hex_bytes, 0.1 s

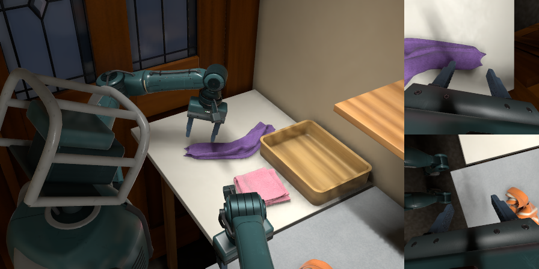R 85 774 580, 5 96 27, 87 -17 46, 80. L -2 836 1077, -20 98 2, -98 -20 4, 66. Base. Camera 1731, 0 61 79, 100 0 0

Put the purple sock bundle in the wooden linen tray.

8008008008008008004548007997D08A4808800406800800800
